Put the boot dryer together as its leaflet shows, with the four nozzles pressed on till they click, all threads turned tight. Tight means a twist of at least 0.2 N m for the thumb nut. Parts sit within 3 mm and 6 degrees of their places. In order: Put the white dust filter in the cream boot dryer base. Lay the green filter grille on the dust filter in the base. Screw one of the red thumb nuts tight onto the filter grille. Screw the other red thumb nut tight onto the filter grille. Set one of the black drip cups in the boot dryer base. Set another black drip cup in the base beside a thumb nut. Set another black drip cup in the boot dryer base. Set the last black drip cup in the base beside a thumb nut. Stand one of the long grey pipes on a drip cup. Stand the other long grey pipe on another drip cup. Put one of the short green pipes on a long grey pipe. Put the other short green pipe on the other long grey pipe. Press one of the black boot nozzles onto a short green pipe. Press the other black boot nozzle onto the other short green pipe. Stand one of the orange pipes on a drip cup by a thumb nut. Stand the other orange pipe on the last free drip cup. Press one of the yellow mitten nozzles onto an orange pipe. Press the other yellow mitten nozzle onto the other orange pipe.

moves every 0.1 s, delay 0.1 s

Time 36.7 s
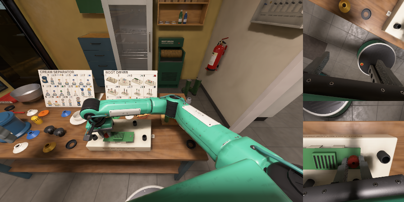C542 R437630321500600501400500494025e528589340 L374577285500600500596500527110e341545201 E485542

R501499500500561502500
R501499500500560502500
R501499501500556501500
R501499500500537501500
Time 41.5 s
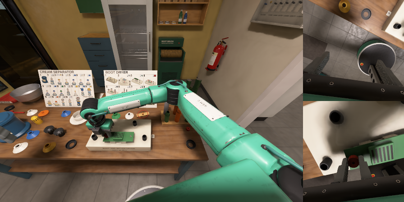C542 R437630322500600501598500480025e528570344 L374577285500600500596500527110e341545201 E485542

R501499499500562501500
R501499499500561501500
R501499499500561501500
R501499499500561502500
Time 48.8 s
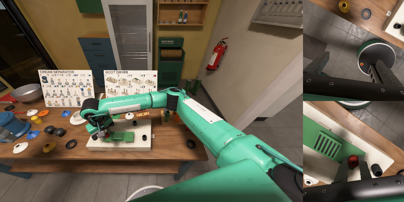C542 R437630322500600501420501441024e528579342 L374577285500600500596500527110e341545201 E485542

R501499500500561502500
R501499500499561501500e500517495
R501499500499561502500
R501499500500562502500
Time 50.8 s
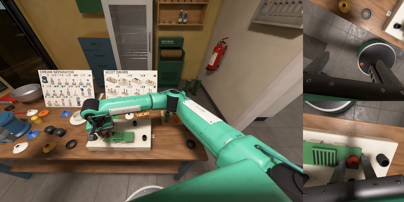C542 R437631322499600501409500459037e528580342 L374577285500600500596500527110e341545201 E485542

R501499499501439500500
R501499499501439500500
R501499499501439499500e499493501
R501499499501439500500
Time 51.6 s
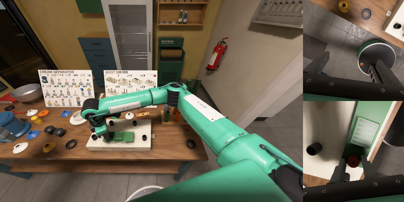C542 R437631322499600501557501418037e528572344 L374577285500600500596500527110e341545201 E485542

R501499499500439500500
R501499499501439500500
R501499499501439499500
R501499500501438499500
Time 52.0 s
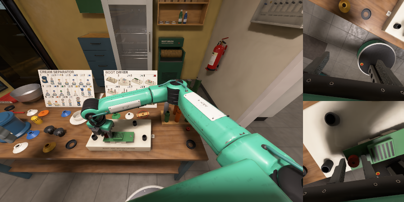C542 R437631322499600501600501491037e528569344 L374577285500600500596500527110e341545201 E485542

R501499500501438499500
R501499500501439500500
R501499499500439500500
R501499499500439499500
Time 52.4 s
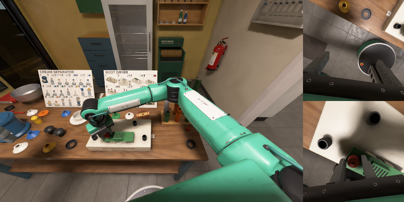C542 R437631322499600501569500572037e528566344 L374577285500600500596500527110e341545201 E485542

R501499499501443499500
R501499499501464500500
R501499500500485500500
hold
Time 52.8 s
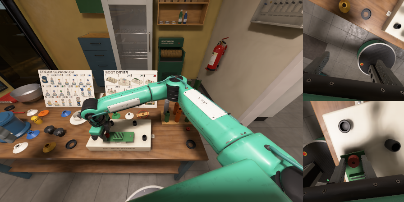C542 R437631322499600501503499600037e528565344 L374577285500600500596500527110e341545201 E485542

hold
R501499499500525501478
R501499499500549501500
R502499499500561501500
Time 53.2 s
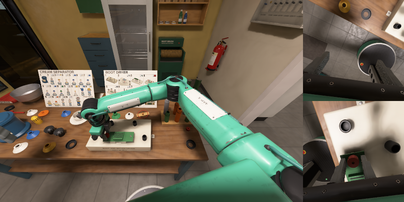C542 R437631322499600500512500599025e528565344 L374577285500600500596500527110e341545201 E485542

R502499499499562501500e499509499
R501499499499561501500
R501499499499561501500
R501499499499562501500
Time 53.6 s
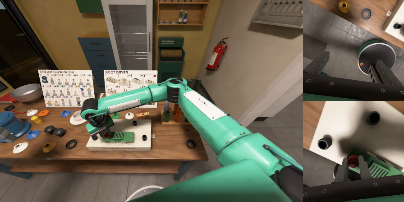C542 R437631322499600501584500554024e528567344 L374577285500600500596500527110e341545201 E485542

R501499499499561501500
R501499499499561502500
R501499499499561502500
R501499499499561502500
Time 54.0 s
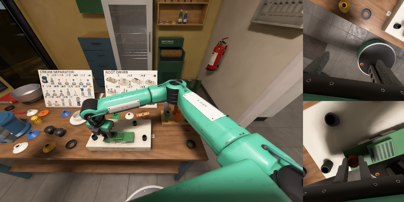C542 R437631322500600501595500470024e528569344 L374577285500600500596500527110e341545201 E485542

R501499499499562502500
R501499499500561502500e503513499
R501499499500561502500
R500499500500561502500
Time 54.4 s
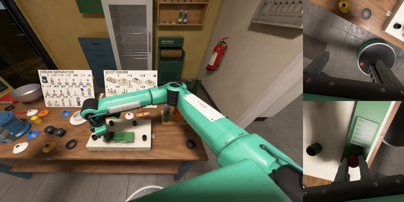C542 R438631322500600501537501407024e528573344 L374577285500600500596500527110e341545201 E485542

R500499500500561501500
R500499500500561501500
R500499500500561501500
R501499500500561502500
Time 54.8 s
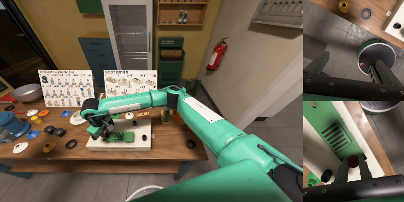C542 R437631322500600501452501412024e528577343 L374576285500600500596500527110e341545201 E485542

R501499500500562502500
R501499500499562501500
R501499500499561501500
R501499500499561501500e500517495
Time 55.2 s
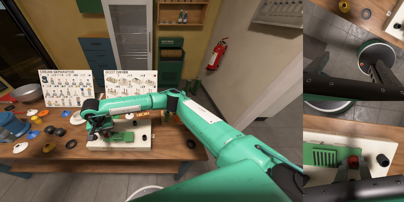C542 R437631322500600501402500481024e528581342 L374577285500600500596500527110e341545201 E485542

R501499500499561501500
R501499500500561502500
R501499500500557502500
R502499500500537501500
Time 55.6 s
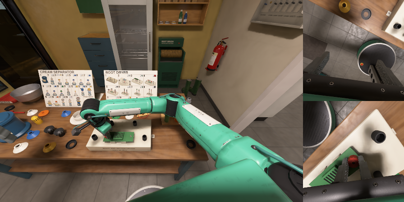C542 R437631322500600501423499563024e528588340 L374577285500600500596500527110e341545201 E485542

R502498500500515501500
hold
hold
R501499499500500500500
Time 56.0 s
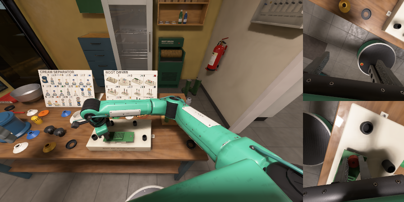C542 R437631322499600501448499585024e528590339 L375577285500600500596500527110e341545201 E485542

hold
hold
hold
R502499500500476500513
R502499500501452500500
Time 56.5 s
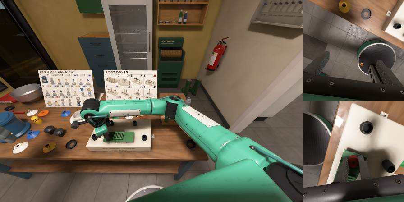C542 R437631321499600501446499584024e528590339 L374577285500600500596500527110e341545201 E485542

R501499500501442500500
R501499499501441500500
R501498499500441500500
R501499499500442500500
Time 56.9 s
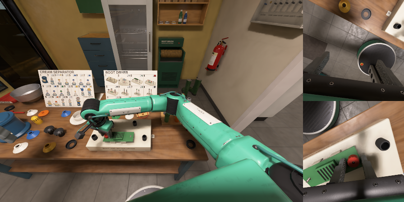C542 R437631322499600501402499518037e528585341 L374577285500600500596500527110e341545201 E485542

R501499500501442500500
R501499499501442500500
R501498499501441500500
R501499499501441499500
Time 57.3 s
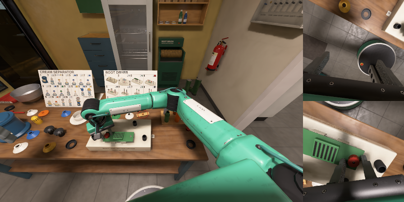C542 R437631322499600501421500439037e529579343 L374577285500600500596500527110e341545201 E485542

R501499499501441499500
R501499500501442500500
R501499500500442500500
R501499500500443500500
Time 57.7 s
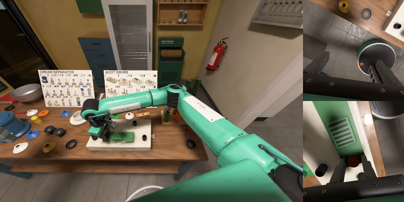C542 R437631322499600501494501400037e528575343 L374577285500600500596500527110e341545201 E485542

R501499499501442500500
R501499499501442500500
R501498499501441499500
R501499499501442499500
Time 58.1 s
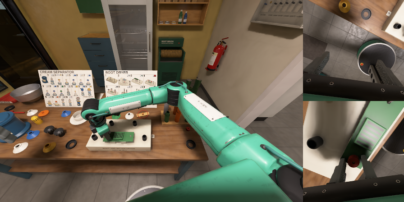C542 R437631322499600501570502428037e528571344 L374577285500600500596500527110e341545201 E485542

R501499499500442499500
R501499499500442500500
R501499500501442500500
R501499500501442500500
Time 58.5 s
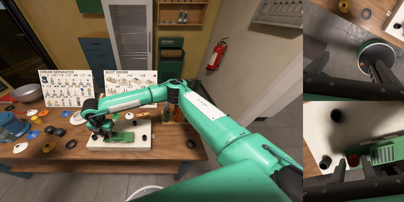C542 R437631322499600501600501504037e528568344 L374577285500600500596500527110e341545201 E485542

R501499499501442499500
R501499499501445499500
R501499499500465500500
R501499500500487500500
